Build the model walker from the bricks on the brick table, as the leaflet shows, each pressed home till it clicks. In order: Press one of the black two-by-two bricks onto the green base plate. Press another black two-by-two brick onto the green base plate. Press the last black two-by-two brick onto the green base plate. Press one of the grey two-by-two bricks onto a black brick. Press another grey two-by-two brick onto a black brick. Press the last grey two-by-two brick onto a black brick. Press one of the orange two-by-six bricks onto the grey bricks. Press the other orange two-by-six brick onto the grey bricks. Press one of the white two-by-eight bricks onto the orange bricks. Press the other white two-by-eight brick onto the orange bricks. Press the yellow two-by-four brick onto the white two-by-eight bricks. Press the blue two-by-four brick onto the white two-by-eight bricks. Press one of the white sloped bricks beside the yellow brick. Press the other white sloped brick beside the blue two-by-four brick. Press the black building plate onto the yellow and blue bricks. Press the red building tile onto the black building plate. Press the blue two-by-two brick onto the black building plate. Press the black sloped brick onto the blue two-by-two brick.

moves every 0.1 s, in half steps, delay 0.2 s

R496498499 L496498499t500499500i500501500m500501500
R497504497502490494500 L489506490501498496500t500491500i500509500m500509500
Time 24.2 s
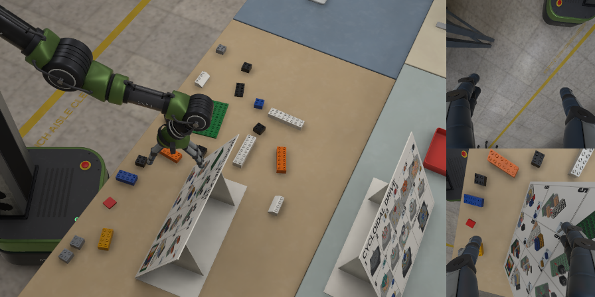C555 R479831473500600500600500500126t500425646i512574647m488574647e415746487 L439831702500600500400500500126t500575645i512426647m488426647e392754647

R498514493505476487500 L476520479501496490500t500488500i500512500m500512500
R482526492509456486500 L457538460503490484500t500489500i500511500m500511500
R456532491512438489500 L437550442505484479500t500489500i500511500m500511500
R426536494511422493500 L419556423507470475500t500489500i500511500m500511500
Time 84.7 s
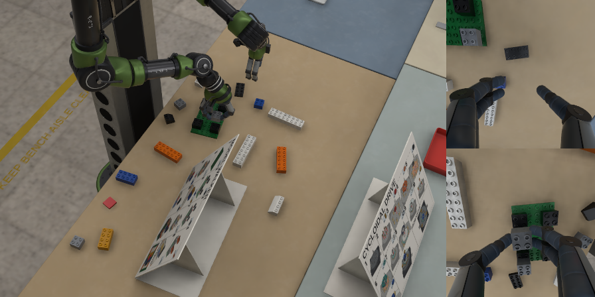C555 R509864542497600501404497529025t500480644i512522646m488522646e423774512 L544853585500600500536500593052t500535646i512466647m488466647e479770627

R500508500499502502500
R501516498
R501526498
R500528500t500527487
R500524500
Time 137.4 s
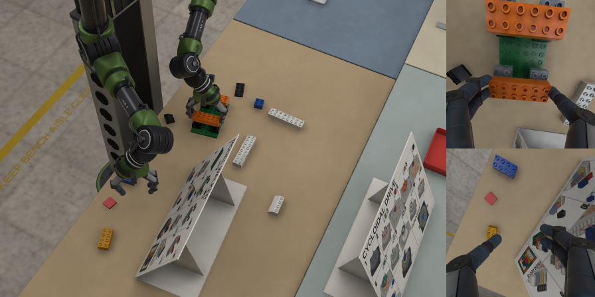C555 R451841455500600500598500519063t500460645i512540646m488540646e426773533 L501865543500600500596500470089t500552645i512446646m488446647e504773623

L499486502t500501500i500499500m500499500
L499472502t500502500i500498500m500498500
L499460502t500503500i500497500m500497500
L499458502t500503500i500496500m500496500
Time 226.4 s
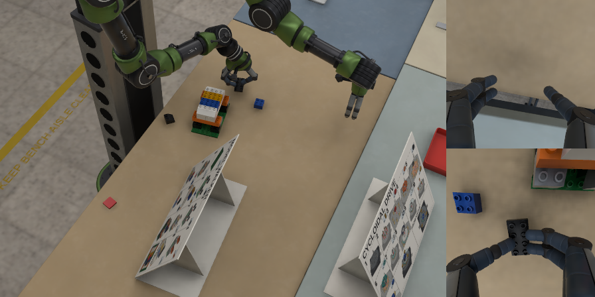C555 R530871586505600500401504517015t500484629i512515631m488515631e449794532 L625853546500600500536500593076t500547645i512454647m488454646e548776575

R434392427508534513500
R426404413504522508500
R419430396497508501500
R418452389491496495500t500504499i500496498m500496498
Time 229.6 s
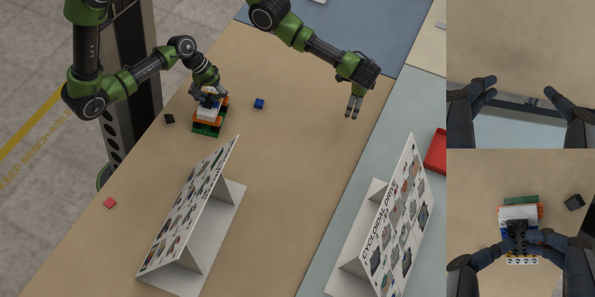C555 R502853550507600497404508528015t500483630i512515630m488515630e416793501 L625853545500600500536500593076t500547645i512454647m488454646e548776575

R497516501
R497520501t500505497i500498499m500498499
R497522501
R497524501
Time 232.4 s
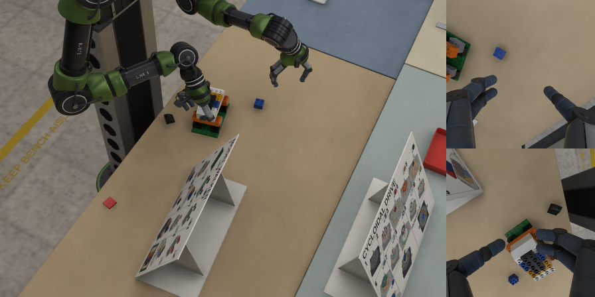C555 R490848528490599509438487578044t500469629i512530630m488530630e406791504 L566838562497600502600503509076t500547645i512454647m488454646e491795615

R409532382491614531500 L426478523496546499500
R408534386490614530500 L448482516498532499500
R407534390486614529500 L470490509498518499500
R404532393483612530500
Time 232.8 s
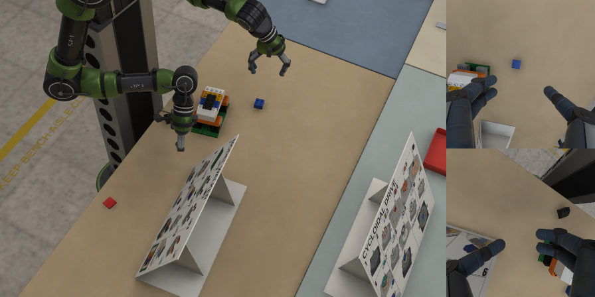C555 R476852508482597517499482598044t500469629i512530630m488530630e400790516 L551833567500600501597500476076t500547645i512454647m488454646e476789632

R400532396481612530500
R400532398482612528500
R399530402481614525500
R397530407480614521500
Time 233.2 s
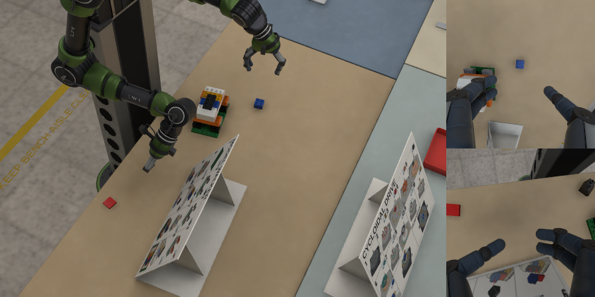C555 R460857491479595523560494580044t500469629i512530630m488530630e405790530 L548832567501600500596499470076t500547645i512454647m488454646e473787636

R395528417476614515500
R398526427471612511500
R403520437466612507500
R413514445461610503500
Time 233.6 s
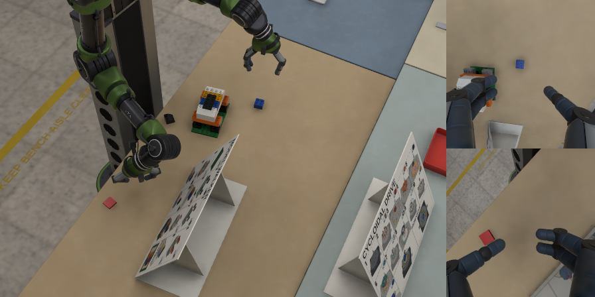C555 R444862476486596525596507528044t500469629i512530630m488530630e419793537 L548832567500600500596500471076t500547645i512454647m488454646e473787635

R423508452460604501500
R433504460461594502500
R446510473472580503500
R460518488482564504500
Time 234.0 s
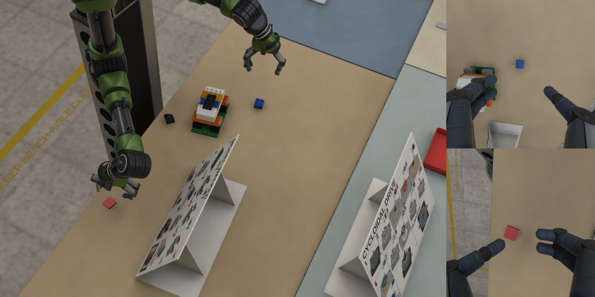C555 R431865467496599510594507467044t500469629i512530630m488530630e429794538 L548832567500600500596500471076t500547645i512454647m488454646e473787635

R475526500492542504500
R487528506497524501500
R496522507
hold
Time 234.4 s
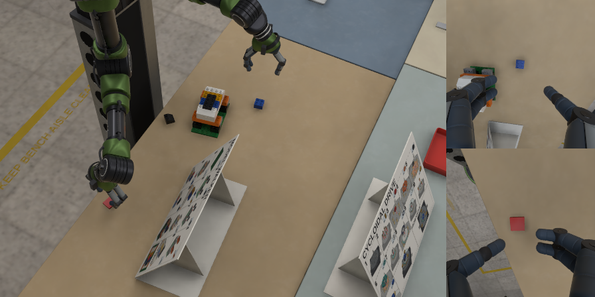C555 R425868465497600501577503436044t500469629i512530630m488530630e433794537 L548832567500600500596500471076t500547645i512454647m488454646e473787635

hold
hold
hold
hold
hold
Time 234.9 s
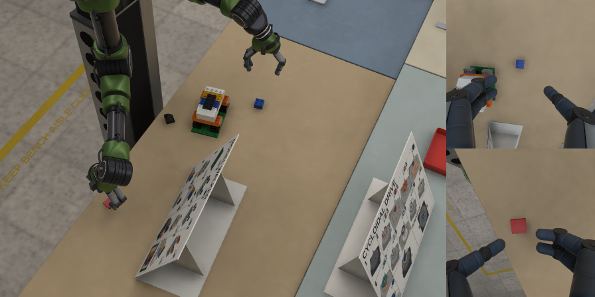C555 R424870465497600501575503434044t500469629i512530630m488530630e433794537 L548832567500600500596500471076t500547645i512454647m488454646e473787635

L501502503
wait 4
R499518504504500501500t500501500i500499500m500499500
R499538508506502502500t500504499i500498500m500498500
R499550508t500501500i500499500m500499500
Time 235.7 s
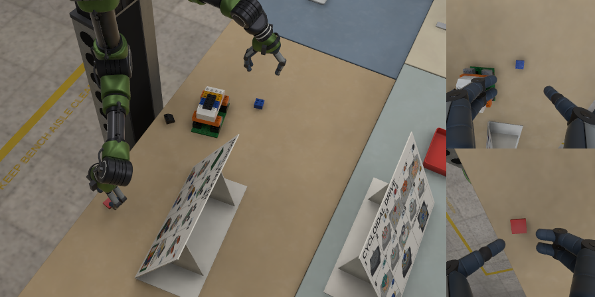C555 R424870465497600501575503434044t500469629i512530630m488530630e433794537 L548833568500600500596500471076t500547645i512454647m488454646e473787635

R500550506t500503499i500498499m500498499
R501542504t500501500i500499500m500499500
R501532503t500503500i500498500m500498500
R499520502t500500501i500500501m500500501
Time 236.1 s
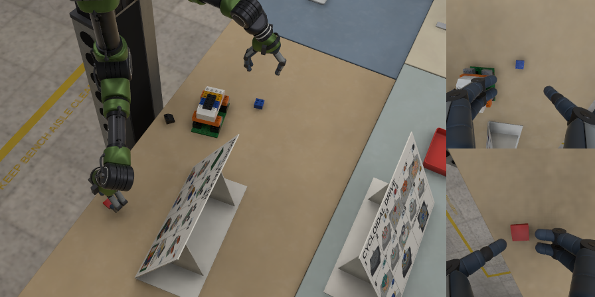C555 R424876466496600503575505434040t500471629i512529630m488529630e433795534 L548833568500600500596500471076t500547645i512454647m488454646e473787635

R500508500i500499501m500499501
hold
hold
hold
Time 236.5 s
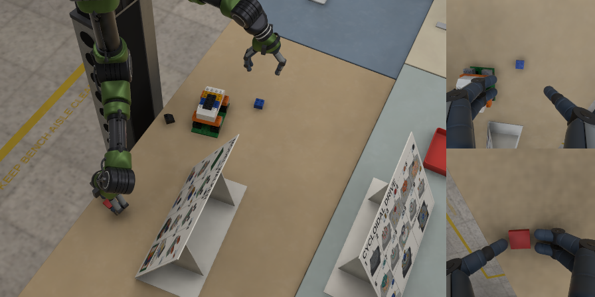C555 R424881467496600504575505434038t500473629i512528631m488528631e433795533 L548832568500600500596500471076t500547645i512454647m488454646e473787635

hold
Rt500504500i500495500m500495500
Rt500505500
Rt500505500i500494500m500495500
Rt500505500i500494500m500495500
Rt500505500i500494500m500495500
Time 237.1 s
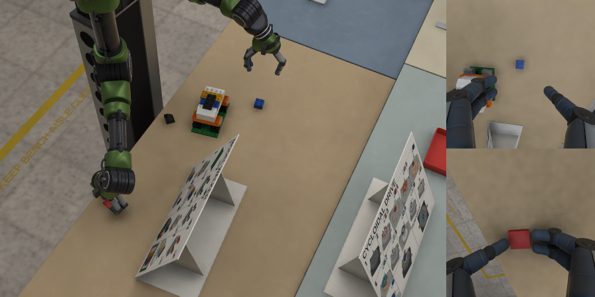C555 R425881467496600503575505434030t500476630i512523631m488523631e433795533 L548832568500600500596500471076t500547645i512454647m488454646e473787635

Rt500505500i500494500m500495500
Rt500505500i500499500m500495500
Rt500501499i500499499m500499499
Rt500503498i500497498m500497498
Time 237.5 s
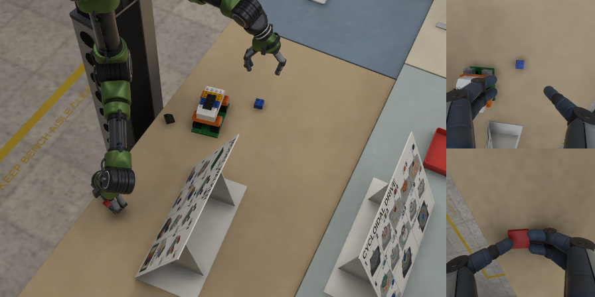C555 R425880467496600503575505434021t500480630i512518632m488518631e433795533 L548832568500600500596500471076t500547645i512454647m488454646e473787635

Rt500504497i500496498
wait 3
R499498502
R499494502
R500490500
R500486500
R500484500
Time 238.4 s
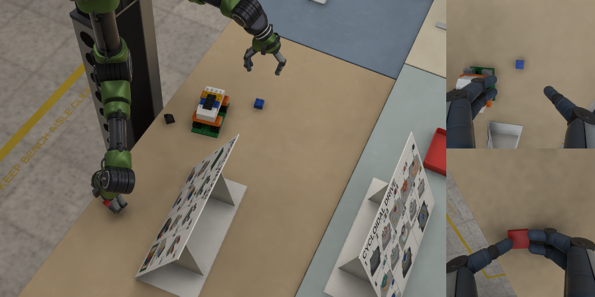C555 R425880467496600503575505434021t500480630i512518631m488518631e433795533 L548833568500600500596500471076t500547645i512454647m488454646e473787635

R499486502
hold
hold
hold
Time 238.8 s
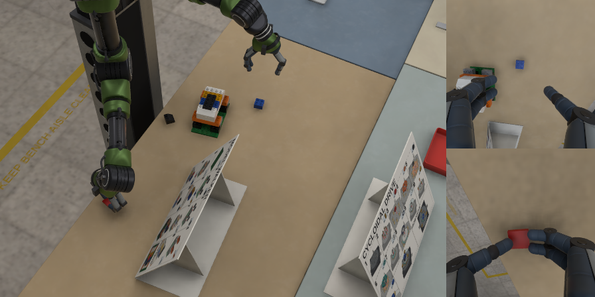C555 R425878467496600503575505434021t500480630i512518631m488518631e433795534 L548832568500600500596500471076t500547645i512454647m488454646e473787635

hold
R500474500500498500500
R505452504503490499500
R522442510509464499500
R540450518516436497500
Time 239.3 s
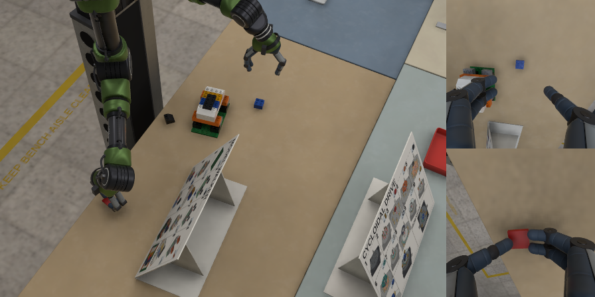C555 R425876467496600503575505434021t500480630i512518631m488518631e433795534 L548832568500600500596500471076t500547645i512454647m488454646e473787635

R557462526524412498500
R567472534530398498500
R575474541535392497500
R580472549535390497500
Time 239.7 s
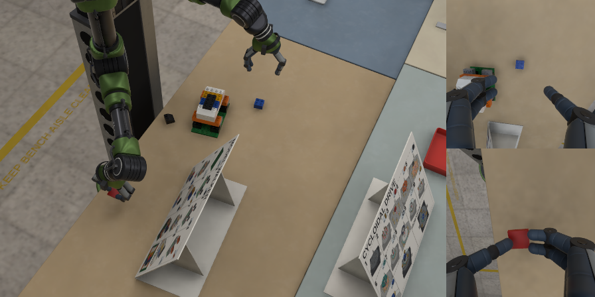C555 R431868470494599511593509465021t500480630i512518631m488518631e430794538 L548833568500600500596500471076t500547645i512454647m488454646e473787635

R587468562532390494500
R592466572527388490500
R594466583522388484500
R595466592522388480500
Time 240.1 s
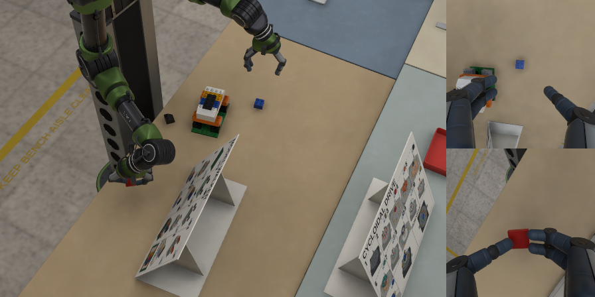C555 R444863478484596523596509527021t500480630i512518631m488518631e421793538 L548833568500600500596500471076t500547645i512454647m488454646e473787635

R595466598521388476500
R595466605522388474500
R594466608520390473500
R594466613519390470500
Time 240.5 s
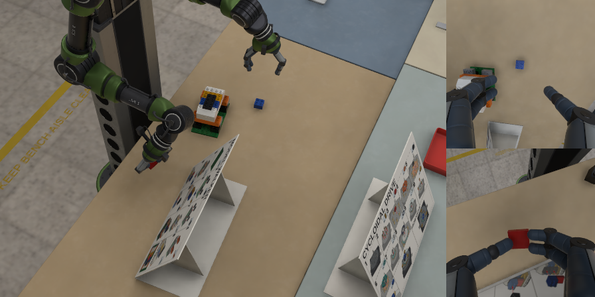C555 R460858493479595522561495579021t500480630i512518631m488518631e407791532 L548832568500600500596500471076t500547645i512454647m488454646e473787635

R593466617519390470500
R593466623516388472500
R592464627512388470500
R592464631509388469500
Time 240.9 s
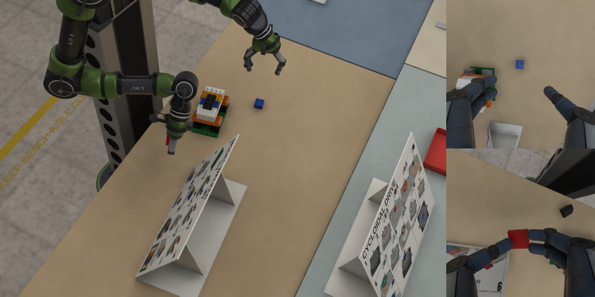C555 R475852510480596518501482598021t500480630i512518631m488518631e400790519 L548832568500600500596500471076t500547645i512454647m488454646e473787635

R592466638505390468500
R589470641501392466500
R583472634495398466500
R572474622492408468500
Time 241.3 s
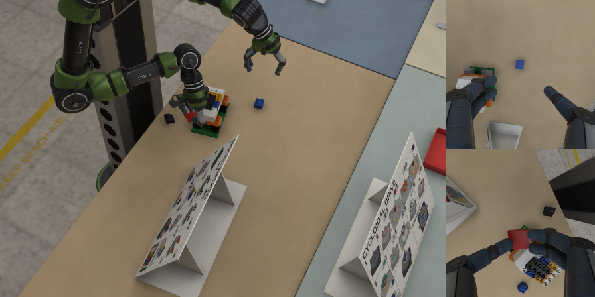C555 R490847531486599509440484578021t500480630i512518631m488518631e406791506 L548832568500600500596500471076t500547645i512454647m488454646e473787635

R559486599490424473500
R544504576491442478500
R525520545494466485500
R513526524
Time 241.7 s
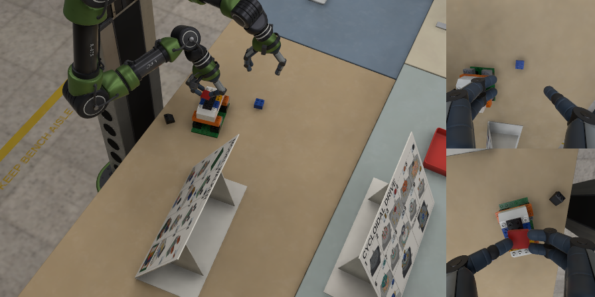C555 R501844550500600500408500539021t500480630i512518631m488518631e416793504 L548833568500600500596500471076t500547645i512454647m488454646e473787635

R504522508
hold
hold
hold
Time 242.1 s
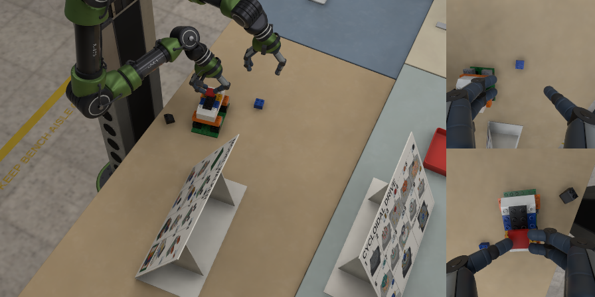C555 R504847554505600498404505529021t500480630i512518631m488518631e419794504 L548833568500600500596500471076t500547645i512454647m488454646e473787635

hold
R499508497
R499516497
R499522497
R500520500
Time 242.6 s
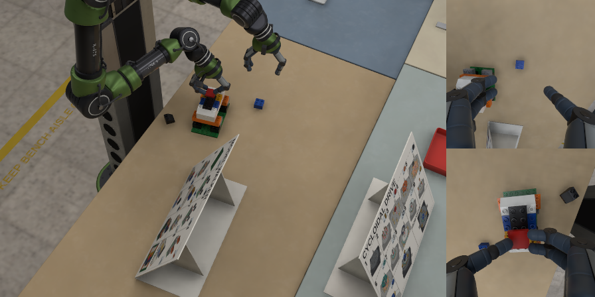C555 R504848554505600499404505529021t500480630i512518631m488518631e419794504 L548833568500600500596500471076t500547645i512454647m488454646e473787635

R500518500
R500514500
R500512500
R498510499
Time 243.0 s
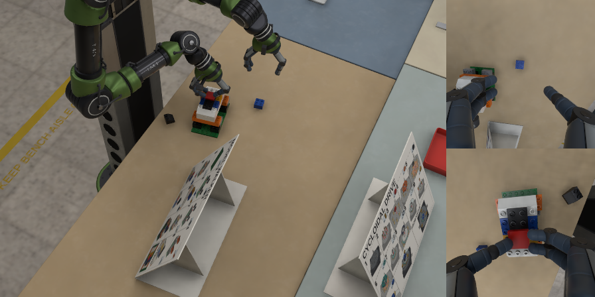C555 R504851554505600499404505529021t500480630i512518631m488518631e419794504 L548833568500600500596500471076t500547645i512454647m488454646e473787635

R498510499
R498514499
R498516499i500497499
R498520499
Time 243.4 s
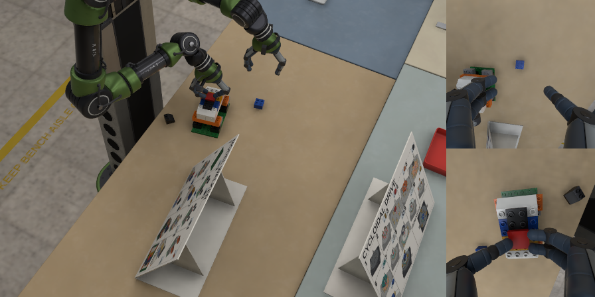C555 R504853554505600499404505529021t500480629i512518631m488518631e419794504 L548832568500600500596500471076t500547645i512454647m488454646e473787635

R498520499
R498522499
hold
R498520499
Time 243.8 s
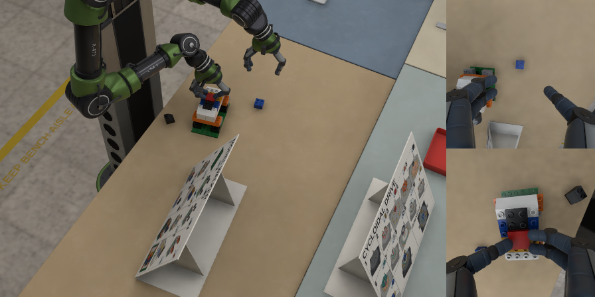C555 R504854554506600499405506529021t500480628i512519630m488519630e419794504 L548832568501600500596499471076t500547645i512454647m488454646e473787635

R498510499499500502500
R498502499
R498500499
hold
hold
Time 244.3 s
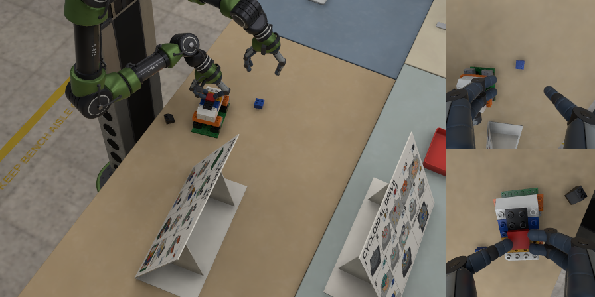C555 R504854554506600499405506529021t500480628i512518630m488519630e419794504 L548833568500600500596500471076t500547645i512454647m488454646e473787635

hold
R498500499t500502499i500498499m500498499 Lt500491500i500508500m500509500
R498498499t500500499i500500499m500500499 Lt500488500i500512500m500512500
Rt500498500i500502500m500502500 Lt500499500i500501500m500501500
R498492499t500497500i500504500m500504500 L498504499t500490499i500508500m500508500
R500472500t500495500i500506500m500506500 L498522499t500496500i500504500m500503500
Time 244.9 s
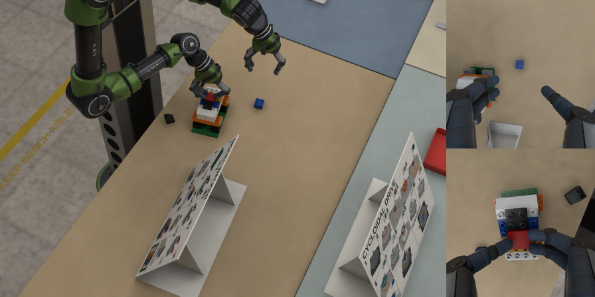C555 R504853554505600499404505529021t500480629i512518630m488518630e419794504 L548832568500600500596500471063t500541645i512460647m488460646e473787635

R498452495500504500500t500491500i500510500m500510500 L497546501502498501500t500490499i500508499m500508499
R488446460504522506500 L499578502t500479495i500517497m500517497
R477454418510546514500 L499600502t500501500i500501500m500500501
R468466377511568518500t500497500 L497614501i500496501m500496501
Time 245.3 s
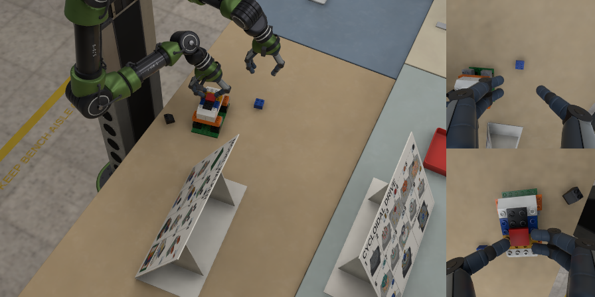C555 R504850554505600499405505529033t500475629i512524630m488524630e419794504 L548835568500600500596500471051t500534645i512466647m488466646e473787635

R461476355509578518500 L497612501498502499500
R458484352503580516500 L497600503t500505501
R460490359500578513500 L497584503
R463494373497572509500 L497564501
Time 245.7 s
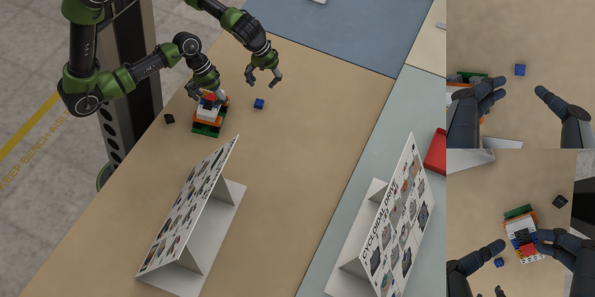C555 R500843538497600504418495557044t500469629i512530630m488530630e411792505 L548852568500600501596500471048t500533645i512467647m488468647e473787635

R467496387496566507500 L499544502
R470498403494556504500 L500524500
R474500421494546504500
R480500442495534502500
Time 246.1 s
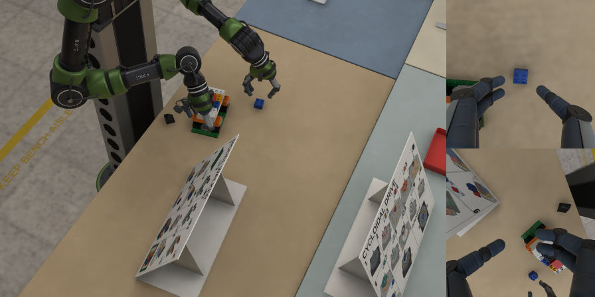C555 R494842516493600507448491585044t500469629i512530630m488530630e404791511 L548864568500600500596500471051t500535645i512466647m488467647e474788634

R486500461497524503500
R491500478
hold
R499500497498502499500
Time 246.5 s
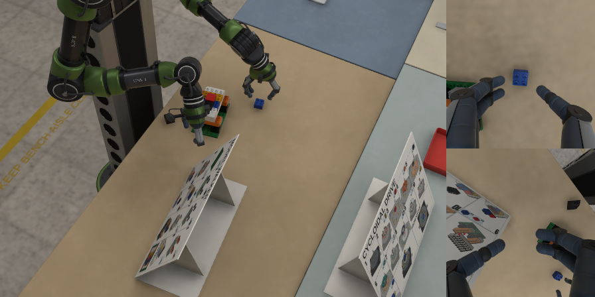C555 R490842505493600507469492595044t500469629i512530630m488530630e402790517 L548866568500600500596500471051t500535645i512466647m488467647e474788634

hold
hold
hold
L499520502
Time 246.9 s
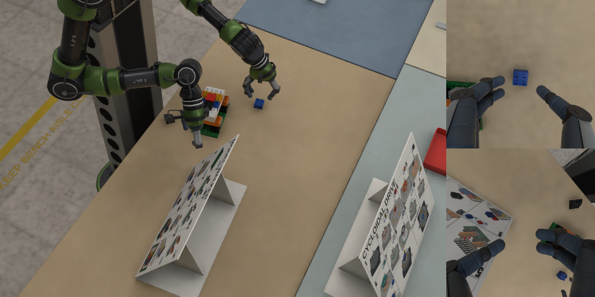C555 R490842504493600506471492595044t500469629i512530630m488530630e402790517 L548866568500600500596500471051t500535645i512466647m488467647e474788634

L499538502
L499552502
L500550500
L497542501
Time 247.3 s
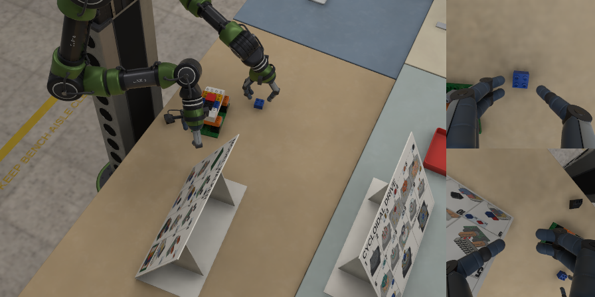C555 R490842504493600506471492595044t500469629i512530630m488530630e402790517 L548869568500600500596500471051t500535645i512466647m488467647e474788633

L498532499
hold
L500508500
hold
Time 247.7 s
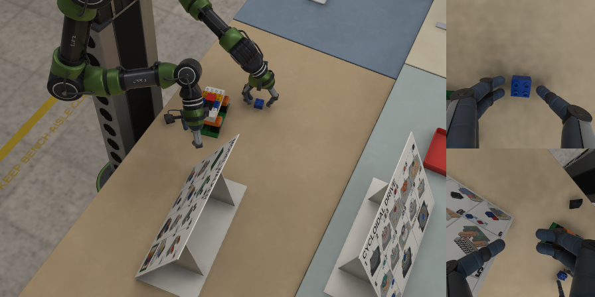C555 R490842504493600506471492595044t500469629i512530630m488530630e402790517 L548876568500600500596500471051t500535645i512466647m488467647e475789632

hold
R493498478500512500500 L499502502t500496500i500504500m500504500
R484498454498526499500 Lt500488500i500512500m500512500
R474498421496544501500 L500502500t500488500i500512500m500512500
R466498402492558499500 Lt500488500i500513500m500512500
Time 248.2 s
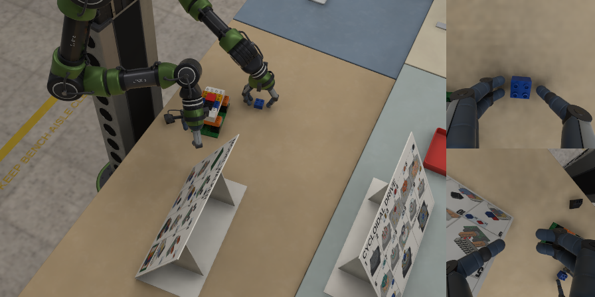C555 R489842503493600506472492596044t500469629i512530630m488530630e402790517 L548877568500600500596500471050t500534646i512467647m488467647e476789632

R460496389491566497500 Lt500491500m500508500
R459496386489566496500 L500496500t500491497i500506498m500506498
R463496398491558495500 L499478502t500479490i500516493m500516493
R469496413491550497500 L496456499t500469483i500525489m500525489
